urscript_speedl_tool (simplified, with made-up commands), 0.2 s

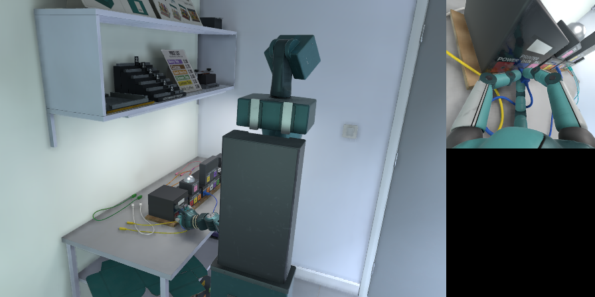R -164 788 1422, -37 24 90, 89 -17 42, 7, tips 0 -8 150, 11 6 152, -12 7 152. Base. Camera 1671, 1 30 95, 100 -4 0

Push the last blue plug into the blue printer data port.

speedl(in_tool([-0.005, 0.004, 0.003, 0.57, 0.07, 0.00]), a=5)
rq_move(255)
set_thumb([0.000, 0.000, 0.000])
set_index([0.000, 0.000, 0.000])
set_middle([0.000, 0.000, 0.000])
set_base([0.000, 0.000, 0.00])
